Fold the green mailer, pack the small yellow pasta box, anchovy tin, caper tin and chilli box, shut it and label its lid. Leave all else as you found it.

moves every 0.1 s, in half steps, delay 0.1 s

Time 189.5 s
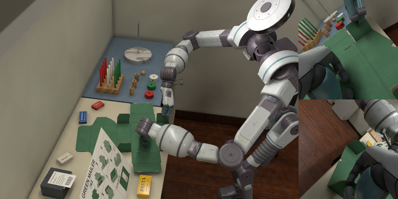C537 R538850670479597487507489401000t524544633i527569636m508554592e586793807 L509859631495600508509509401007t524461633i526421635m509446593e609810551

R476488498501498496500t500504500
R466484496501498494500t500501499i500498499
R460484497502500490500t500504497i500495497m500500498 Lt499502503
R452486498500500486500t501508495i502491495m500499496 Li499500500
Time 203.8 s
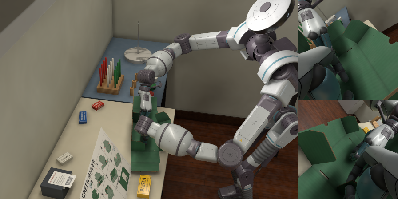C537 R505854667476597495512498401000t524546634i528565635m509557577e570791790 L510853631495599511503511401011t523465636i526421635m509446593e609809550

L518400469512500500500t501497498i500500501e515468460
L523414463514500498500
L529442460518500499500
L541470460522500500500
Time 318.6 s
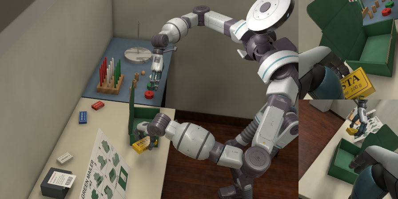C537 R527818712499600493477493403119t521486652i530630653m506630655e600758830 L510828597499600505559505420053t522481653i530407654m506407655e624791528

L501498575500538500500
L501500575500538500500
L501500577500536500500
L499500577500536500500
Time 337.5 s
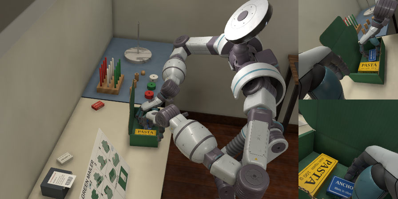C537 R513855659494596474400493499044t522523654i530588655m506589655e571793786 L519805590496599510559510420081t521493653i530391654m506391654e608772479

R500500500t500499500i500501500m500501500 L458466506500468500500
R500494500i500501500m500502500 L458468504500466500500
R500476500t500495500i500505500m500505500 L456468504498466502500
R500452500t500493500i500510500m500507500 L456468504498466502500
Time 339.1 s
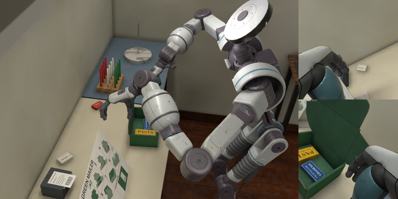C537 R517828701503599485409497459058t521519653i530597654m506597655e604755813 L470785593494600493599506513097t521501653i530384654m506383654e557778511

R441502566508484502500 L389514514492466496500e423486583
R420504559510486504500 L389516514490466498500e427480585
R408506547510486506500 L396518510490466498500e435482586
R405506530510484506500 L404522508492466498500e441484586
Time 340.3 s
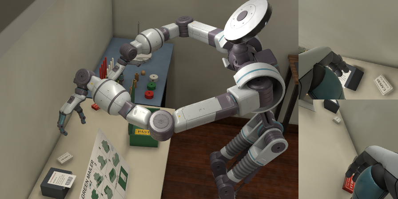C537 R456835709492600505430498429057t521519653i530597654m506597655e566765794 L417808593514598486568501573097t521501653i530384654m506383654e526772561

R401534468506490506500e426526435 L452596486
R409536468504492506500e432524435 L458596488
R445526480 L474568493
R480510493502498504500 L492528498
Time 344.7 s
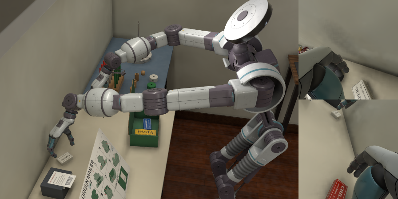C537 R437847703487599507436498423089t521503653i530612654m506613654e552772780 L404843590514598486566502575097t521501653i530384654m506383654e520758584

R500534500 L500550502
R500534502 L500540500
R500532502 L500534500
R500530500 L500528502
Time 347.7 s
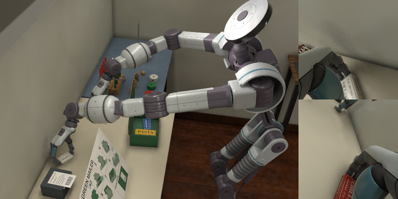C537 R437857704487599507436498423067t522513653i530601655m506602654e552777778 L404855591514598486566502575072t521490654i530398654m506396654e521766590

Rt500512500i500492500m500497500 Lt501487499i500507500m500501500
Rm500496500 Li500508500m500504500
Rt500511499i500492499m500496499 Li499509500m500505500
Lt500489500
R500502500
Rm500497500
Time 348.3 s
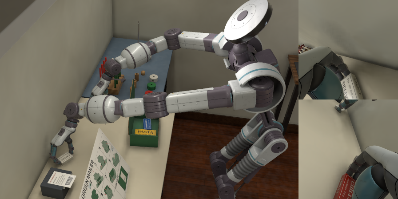C537 R437857704487599507436498423065t521515653i530599654m506600654e552777778 L404855591513598485566502575070t521489653i530398655m506397655e521766590

R500496500 L500496500
R500484500 L500484500
R502472500e500480508 L500460500
R506464500 L500430498
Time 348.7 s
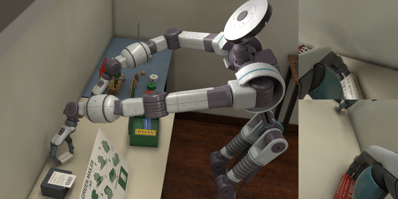C537 R437855704488599507436498424065t521515653i530600654m506600654e552775779 L403851591513598485566502575070t521489653i530398655m506397655e520763587

R512462502 L504412498
R518460505 L510412500
R524458509 L518424505e500434456
R530456509 L526436507e504434454
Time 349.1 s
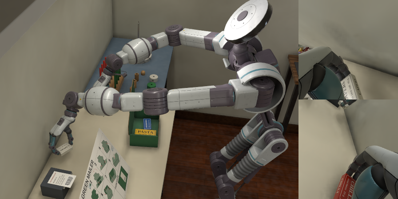C537 R440846704487599508436498423065t521515653i530600654m506600654e555771783 L406834591513598485566503575070t521489653i530398655m506397655e520749577

R530460509 L528448505
R518478505 L518472503
R504492500
hold
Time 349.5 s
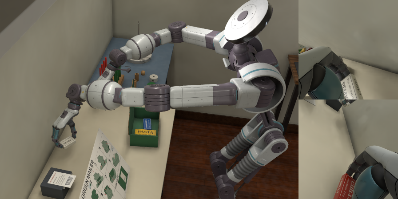C537 R445840706487599508436497424065t521515653i530600654m506600654e558769787 L410826592513598485566502575070t521489653i530398655m506397655e521742571

L498504502
hold
hold
R504498500 L502496500
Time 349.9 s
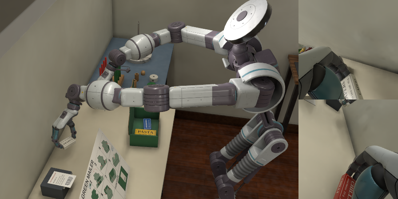C537 R444841706487599507436498424065t521515653i530600654m506600654e558769786 L409827592514598485566502575070t521489653i530398655m506397655e520742572

R502498500 L502498500
hold
hold
hold
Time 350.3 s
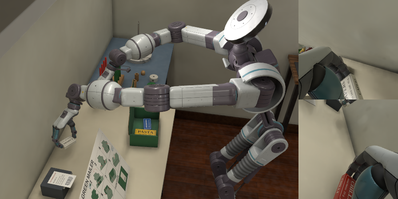C537 R444840706487599507436498424065t521515653i530600654m506600654e558769787 L410827592514598485566502575070t521489653i530398655m506397655e521742571

R528492509500504500500 L518460513
R555482518500510500500 L535424523
R573476523500512500500 L549402524e514424460
R577476521500512500500 L561414522e518428459
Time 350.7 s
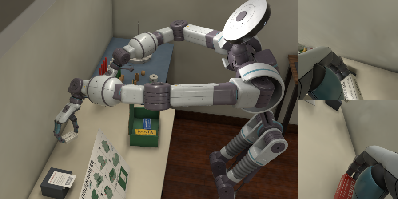C537 R453837709488599508431498427065t521515653i530600654m506600654e565766793 L415815596513598485566503575070t521489653i530398655m506397655e522732566

R579480521500510500500 L569420521502508500500e524428441
R581484519500510498500 L575430521502520500500e537430421
R589482519500510498500 L579436515502530502500e543436412
R599478522500510498500 L584444511502536502500e547446410
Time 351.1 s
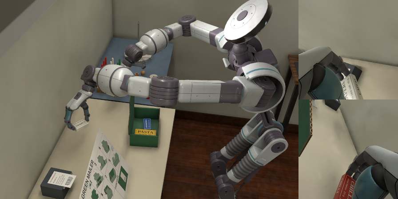C537 R471833713488599509426497433065t521515653i530600654m506600654e579762802 L430799600509598484575504566070t521489653i530398655m506397655e529718550

R607478522500510498500 L588456507504538500500
R607474520500510500500 L588458505506538502500e556464410
R605482516500510498500 L588472497506536502500t499488499i501508499e559472410
R598486510500508498500 L586478491506532500500e561478414
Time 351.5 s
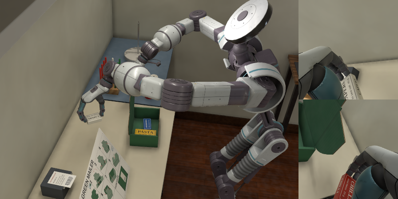C537 R493828717488599510421497439065t521515653i530600654m506600654e597756811 L449791601501599485590506543070t521489653i530398655m506397655e541710532

R584492499500506498500 L589486485506530500500e563488416
R570492491500506498500 L589486483506530500500
R559496480 L589486481506530500500
R547498474502504498500 L587488481504532500500e573506419
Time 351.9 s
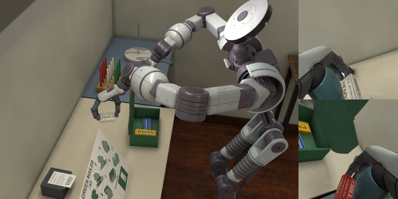C537 R509826716489599510419497442065t521515653i530600654m506600654e607753814 L467788598496599488597506522070t520489653i531399654m506397655e555709514

R527500481 L583492483504532500500e571510429
R508500492 L581496487502532500500t502488500i499507500e568510437
R502502500 L578504495500534498500e564516440
L578506501500536498500e560516450
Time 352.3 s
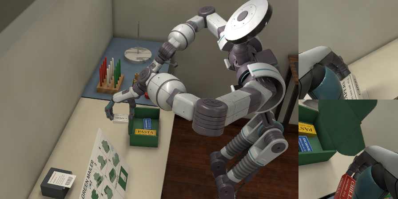C537 R513826713489599511418498443065t521515653i530600654m506600654e607753814 L484787595492599491600508499070t521488653i530398655m506397655e569711500

L580516505498536496500e554522454
L580522509498538498500e552524458
L574528513498540498500e545522466
L565532515498540498500
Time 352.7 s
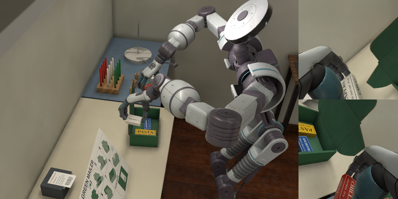C537 R513826713490599511418498443065t521515653i530600654m506600654e607753814 L500791597490599491595507471070t521488653i530398655m506397655e579716491

L553534520498538498500
L541536524498538498500
L529540533498536500500
L520544541498534500500e477508513
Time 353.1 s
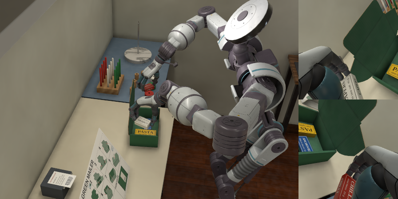C537 R513826713490599511418498443065t521515653i530600654m506600654e607753814 L509798602487599492584506446070t521488653i530398655m506397655e582721489

L516548555496534502500e459502522
L513550567496534504500e445506532
L515556575496532504500e435514538
L513558577498530502500e428516545
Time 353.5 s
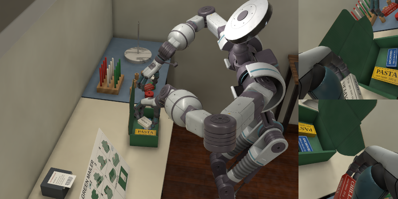C537 R513826713490599511418498443065t521515653i530600654m506600654e607753814 L512809616483598492568506427070t521488653i530398655m506397655e571722495

R500500500t502511499 L511562572498530502500e432522549
L505558570498528502500e434526550
L499560566500526502500e438526550
L494564562500524500500
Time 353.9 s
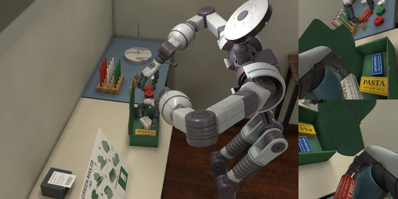C537 R513826713490599511418498443065t522515653i530600654m506600654e607753814 L513824632480598494550505414070t521488653i530398655m506397655e556727506

L488564552500520500500
L489568538502514500500
L493576520502508500500
L498580504e488566508
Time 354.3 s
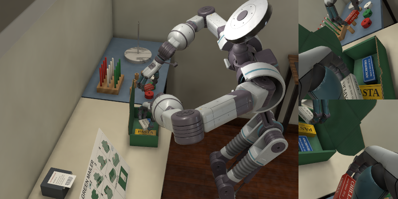C537 R513826713490599511418498443065t522515653i530600654m506600654e607753814 L511837639480598496542505409070t521488653i530398655m506397655e548736514

L502566498e494552504
L502542498
L500522500
Rt500511499 L500514498
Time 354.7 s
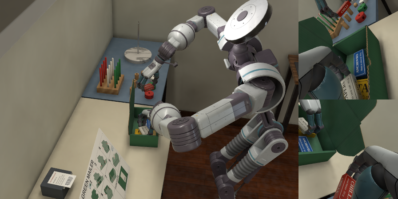C537 R513826713490599511418498443065t522515653i530600654m506600654e607753814 L511846639480598497542505409070t521488653i530398655m506397655e547744515

L500512498
hold
hold
hold
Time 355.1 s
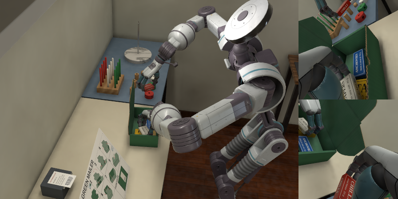C537 R513826713490599511418498443065t522515653i530600654m506600654e607753814 L511847639480598497542505409070t520488653i530398655m506397655e547744515

hold
hold
R498502500
R496502500
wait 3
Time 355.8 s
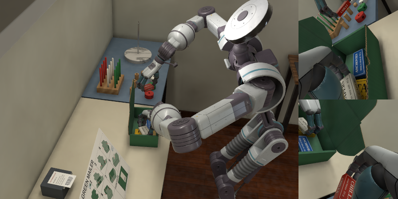C537 R513826713490599511418498443065t522515653i530600654m506600654e607753814 L511847639480598497542505409070t520488653i530398655m506397655e547744515

L498510498t501494500i500504500m500502500
Lt500501500i500501500m500501500
L500510498i500499500m500499500
hold
Lt500501500i500499500m500498500
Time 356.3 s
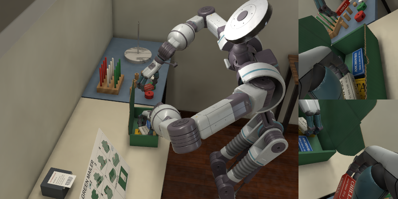C537 R513826713490599511418498443065t522515653i530600654m506600654e607753814 L511848639480598496542505409073t520490653i530397655m506396655e547746515

L500496498i500499500
Rt499511499m501496499 L500480500t500505500i500494500m500495500
R502500496 L498456500t501505500i500493500m500495500
R505502482500494500500 L498428500t501503500i500495500e506440496
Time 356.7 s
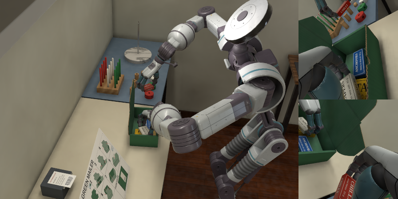C537 R513826713490599511418498443065t521515653i530600654m507600654e607753814 L511844639480598497542505410082t520494653i530391655m506391655e547742514

R509504462498488500500 L500414498e510424494
R512508436498484500500 L504420490e519430487
R515510415500480500500 L507438476e527444479
R514510402500482500500e425532473 L508454460e537454469
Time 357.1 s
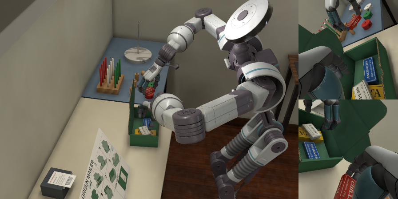C537 R515828701488599509425497434065t520515653i530599654m507600654e599757811 L512828637480598496542505409084t521495653i530390655m506390655e551729511

R508508402500486500500 L504462448e545458464
R500504406 L502464438e558466450
R497506410 L501470428502500496500e570494441
R495506412500504500500t501511500 L499474420504500494500e585514425
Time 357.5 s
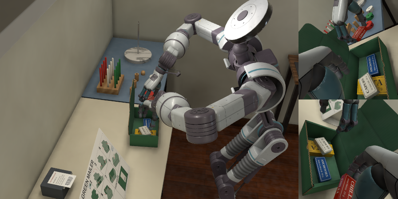C537 R516829681488599508429497430065t520515653i530599654m507600654e581765803 L513821624481598497542506409084t521495653i530390655m506390655e563723501

R493502414500506500500 L493470412506500494500e595522426
R495506424500508500500 L496478404506500492500e599530430
R494504438500510502500 L494480398508500490500e603538436
R498516456500514500500 L496488392508500488500e602538442
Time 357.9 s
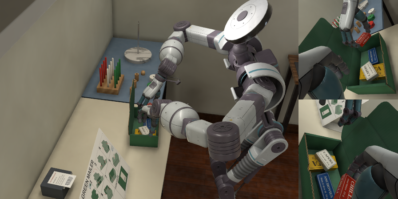C537 R515830665488599509425497434065t521515653i530599654m507600654e565773791 L512815605485599503542509410084t521495653i530390655m506390655e584729486

R499526470500520500500 L496490396508500490500
R499536480500522500500 L497494434504500494500
R498544488500518502500 L497498476
R498560496500510502500t502511499i499493500 L498502500498500498500
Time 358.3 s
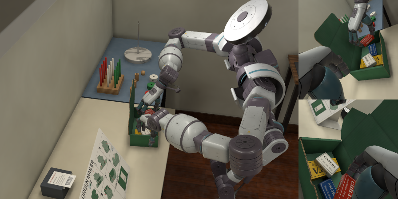C537 R515837659490599510416497445065t521515653i530599654m507600654e559781784 L512813590489599507543511410084t521495653i530390655m506390655e598734480

R498568502
R500556500500500500500e510520494 L500500502
R502536500
R500520498
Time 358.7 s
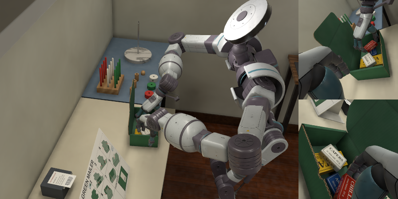C537 R514848659490599510415497447065t522515653i529600655m507600654e561786783 L511813590490599506543510410084t521495653i530390655m506390655e597733480

R502518500
hold
R500502502
hold
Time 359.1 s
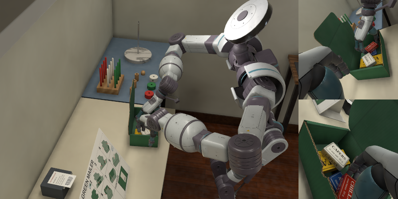C537 R514850659490599510415497447065t522515653i529600655m507600654e562787782 L511813590490599506543510410084t521495653i530390655m506390655e597733480

hold
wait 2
L498500500
L498502498
hold
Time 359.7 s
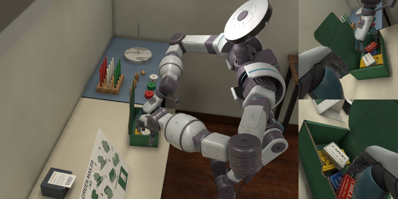C537 R514850660490599510415497447065t522515653i529600655m507600654e562787783 L511814590490599506543510410084t521495653i530390655m506390655e597733480

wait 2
R500504500t500505500i500496500m500498500
R500506500t500501500i500499500m500499500
Rt500499500i500501500m500501500
Rm500501500
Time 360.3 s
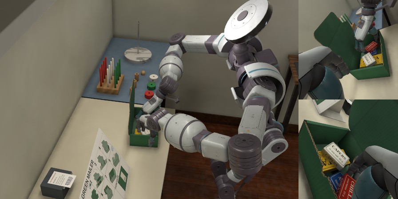C537 R514850659490599510415497447067t522513653i529601655m507601654e562788782 L511814590490599506543510410084t521495653i530390655m506390655e597733480

Rt500499500i500501500m500501500
R500498500i500501500m500501500
R500478500t500495500i500505500m500505500
R500454500t500495500i500506500m500505500
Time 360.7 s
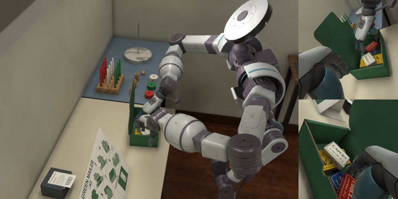C537 R514849660490599510415497447071t522512653i529603655m507603654e562787783 L511814590490599506543510410084t521495653i530390655m506390655e597733480

R500432500t500497500i500504500e484466503
R500420500m499501500e484458505
R502428508502492500500
R503444518500482500500
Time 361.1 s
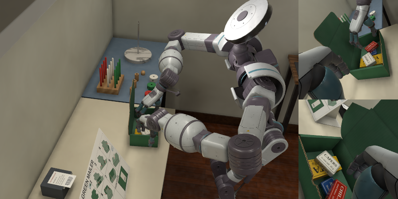C537 R514834660489599510417496445078t522509653i529607655m506607654e560779784 L511813590490599506543510410084t521495653i530390655m506390655e597733480

R505462534500478498500
R504466548500476498500
R508472564498480500500
R507472580498486500500
